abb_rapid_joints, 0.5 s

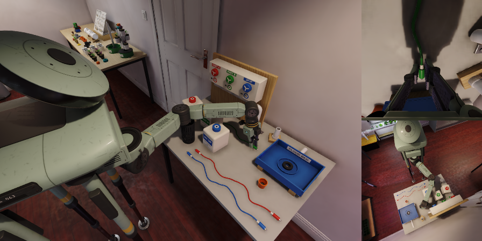R joints -34 82 81 71 95 84 -133, 879 -59 21, 11 -20 -97, 99 13 9, 13. Torso joints 614. Base. Camera 241 -507 864, 29 68 -67, 89 -45 -7
MoveAbsJ [-34.2,82.4,81.1,71.3,94.8,84.1,-133.0], vmax, fine, tool0;
g_MoveTo 13.5;
Set_torso [614.1];
Set_base [0.0,0.0,0.0];

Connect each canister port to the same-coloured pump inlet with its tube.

MoveAbsJ [-33.2,88.7,77.9,73.2,91.9,88.6,-133.1], vmax, fine, tool0;
g_MoveTo 0.4;
